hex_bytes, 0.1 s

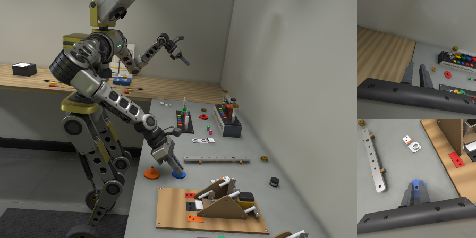R 56 513 798, 63 77 -6, -10 0 -99, 14. L 87 282 1648, 78 62 5, 6 0 -100, 17. Base. Camera 535, 4 37 93, 99 -10 0

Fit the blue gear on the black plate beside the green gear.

8687D277E8127FF7E8FFF800800800800800800D92800800800
